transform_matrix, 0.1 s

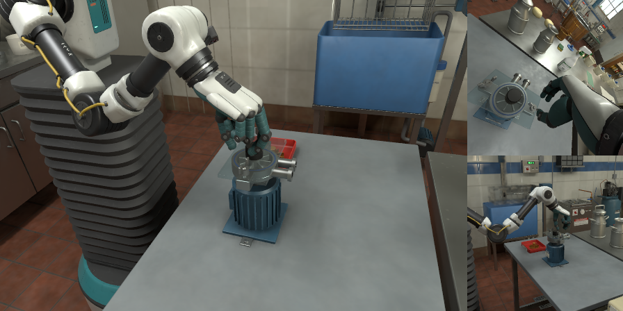R 595 -375 237, 0 -1 -100, 100 -9 0, 26, tips 16 27 123, 23 69 125, 6 68 124, -10 40 66, -21 39 59. Base. Camera 754 -887 552, -28 80 -53, 96 29 -6
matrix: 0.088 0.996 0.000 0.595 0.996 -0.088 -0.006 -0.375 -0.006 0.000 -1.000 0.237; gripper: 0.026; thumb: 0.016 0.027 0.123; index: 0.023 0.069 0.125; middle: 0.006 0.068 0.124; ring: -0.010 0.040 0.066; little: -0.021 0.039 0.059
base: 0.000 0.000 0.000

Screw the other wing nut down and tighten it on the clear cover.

matrix: -0.188 0.982 0.000 0.595 0.982 0.188 -0.005 -0.375 -0.005 -0.001 -1.000 0.233; gripper: 0.017; thumb: 0.016 0.030 0.123; index: 0.023 0.067 0.125; middle: 0.006 0.066 0.125; ring: -0.010 0.040 0.065
